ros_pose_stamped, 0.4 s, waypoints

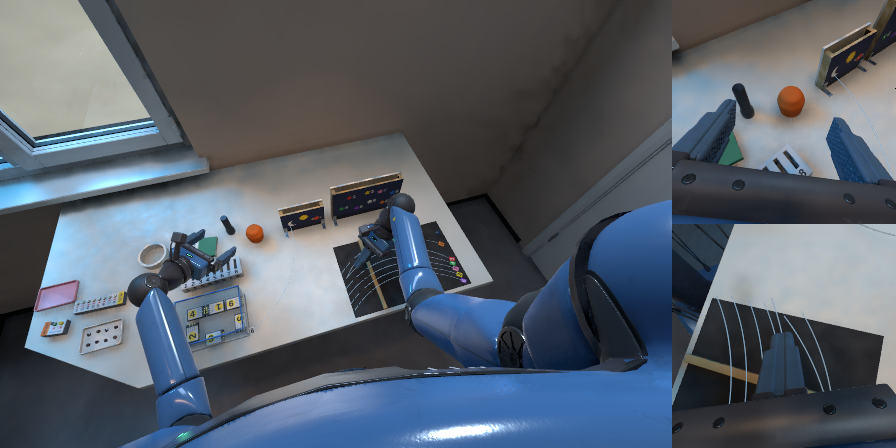R 453 -198 64, -26 57 -78, 91 41 0, 0. L 579 194 168, 69 -51 -51, -67 -72 -17, 94. Base. Head -16 57. Camera 97 -19 893, 52 -15 -84, -28 -96 0
right_pose: {position: {x: 0.4535, y: -0.1981, z: 0.0640}, orientation: {x: -0.514, y: -0.791, z: -0.180, w: 0.280}}
right_gripper: {position: 0.0000}
left_pose: {position: {x: 0.5792, y: 0.1937, z: 0.1678}, orientation: {x: 0.794, y: -0.356, z: 0.482, w: 0.108}}
left_gripper: {position: 0.0940}
base: {forward: 0.0000, left: 0.0000, turn_left: 0.000}
head: {pan: -0.280, tilt: 0.995}

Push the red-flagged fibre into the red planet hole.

right_pose: {position: {x: 0.4677, y: -0.2177, z: 0.1398}, orientation: {x: -0.442, y: -0.810, z: -0.350, w: 0.159}}
left_pose: {position: {x: 0.5793, y: 0.1937, z: 0.1677}, orientation: {x: 0.794, y: -0.356, z: 0.482, w: 0.108}}
base: {forward: 0.0000, left: -0.0001, turn_left: 0.000}
head: {pan: -0.278, tilt: 0.995}
